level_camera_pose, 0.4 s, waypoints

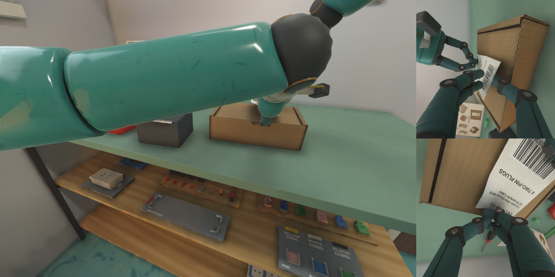R 182 133 509, -37 91 18, -90 -31 -29, 0, tips 0 2 142, 12 3 144, -12 1 145. L 142 116 393, 24 47 85, -13 88 -45, 12, tips 0 18 146, 12 -11 147, -12 -12 146. Base. Head -7 28. Camera 221, 0 47 88, 100 0 0
R545533377463591518410469471000t500500500i500500500m500500500 L536529348524547585487588455012t500500500i500500500m500500500 B500500500 E500500

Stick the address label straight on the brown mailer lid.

R546535377463591519409469471001t500520486i500480490m500482489 L535537337524548584487588454005t500499499i500506500m500506500
